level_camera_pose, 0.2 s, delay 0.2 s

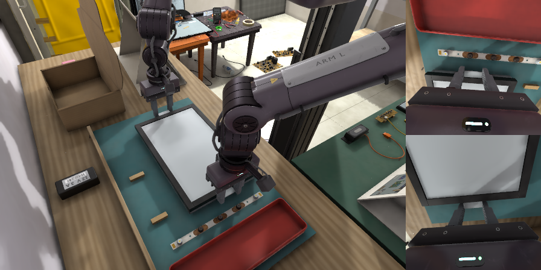R -122 551 653, 0 100 0, -85 0 -53, 39. L 73 548 343, 0 100 0, -85 0 -53, 39. Base. Camera 593, 1 71 70, 100 -2 0
R470638413500600500415500447039 L518637336500600500415500447039 B500500500

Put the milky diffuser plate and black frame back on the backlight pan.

R470639413501600500415501448000 L518638336500600500415500447000
